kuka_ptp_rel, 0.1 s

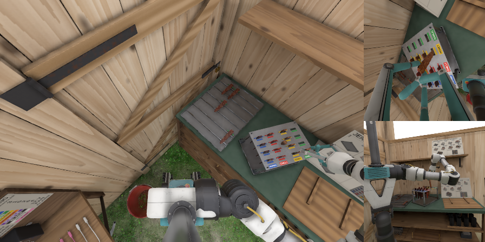R joints 110 133 -72 113 -84 95 23, 214 -615 298, 48 -8 -87, -61 68 -40, 45, tips 0 -20 199, -38 -22 122, -19 11 200. Torso joints 392. Base. Camera 46 -13 1034, 42 0 -91, -1 -100 -1

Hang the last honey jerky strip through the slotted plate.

PTP_REL {A1 0.08, A2 0.23, A3 -0.50, A4 0.17, A5 -0.17, A6 -0.41, A7 -0.10}
GRIP(29.3)
